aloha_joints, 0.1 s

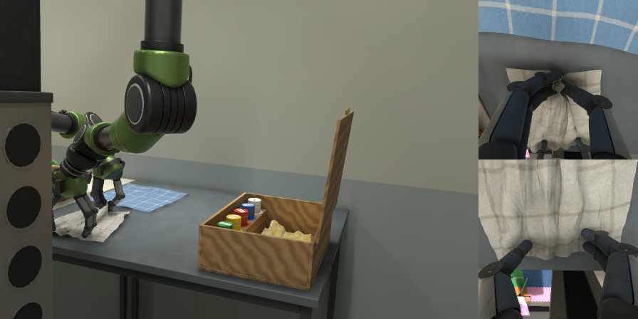R joints -59 -8 86 31 -50 124, 262 115 816, 1 -1 -100, 17 -99 1, 77, tips 0 -50 145, 12 42 146, -12 46 146. L joints -1 -4 84 40 -80 84, 450 148 818, -1 1 -100, 2 -100 -1, 0, tips 0 7 141, 12 -6 144, -12 -5 145. Torso joints 784. Base. Camera -559 -634 1200, 92 35 -18, 36 -93 5
[-0.014, -0.070, 1.459, 0.699, -1.392, 1.466, 0.00, 0.000, 0.007, 0.141, 0.012, -0.006, 0.144, -0.012, -0.005, 0.145, -1.025, -0.136, 1.505, 0.537, -0.879, 2.172, 0.61, 0.000, -0.050, 0.145, 0.012, 0.042, 0.146, -0.012, 0.046, 0.146, 0.784, 0.000, 0.000, 0.000]

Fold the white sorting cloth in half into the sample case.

[-0.014, -0.069, 1.459, 0.700, -1.393, 1.466, 0.00, 0.000, -0.007, 0.134, 0.012, 0.006, 0.138, -0.012, 0.011, 0.137, -1.023, -0.139, 1.498, 0.546, -0.870, 2.162, 0.48, 0.000, -0.037, 0.145, 0.012, 0.035, 0.147, -0.012, 0.046, 0.146, 0.784, 0.000, 0.000, 0.000]
